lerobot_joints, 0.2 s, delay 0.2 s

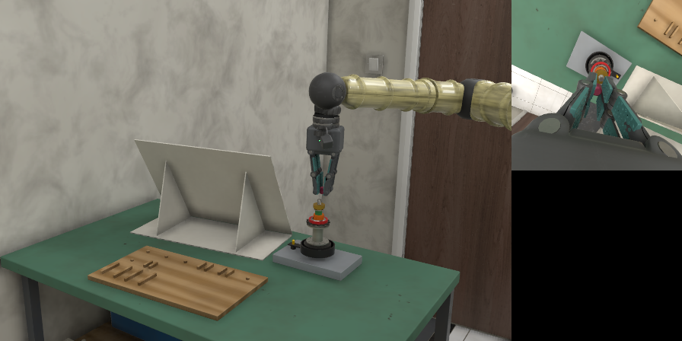R joints 146 96 39 128 -91 -96 143, 495 -503 202, 1 0 -100, 95 -32 1, 12. Torso joints 695. Base. Camera 602 861 614, 4 -96 -27, -100 -4 0
{"j1.pos": 145.7, "j2.pos": 95.6, "j3.pos": 38.6, "j4.pos": 127.6, "j5.pos": -91.3, "j6.pos": -95.7, "j7.pos": 142.9, "grip.pos": 11, "t1.pos": 694.7, "forward.pos": 0.0, "left.pos": 0.0, "turn_left.pos": 0.0}

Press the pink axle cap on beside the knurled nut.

{"j1.pos": 145.6, "j2.pos": 95.7, "j3.pos": 38.7, "j4.pos": 127.5, "j5.pos": -91.3, "j6.pos": -95.8, "j7.pos": 142.8, "grip.pos": 7, "t1.pos": 694.7, "forward.pos": 0.0, "left.pos": 0.0, "turn_left.pos": 0.0}
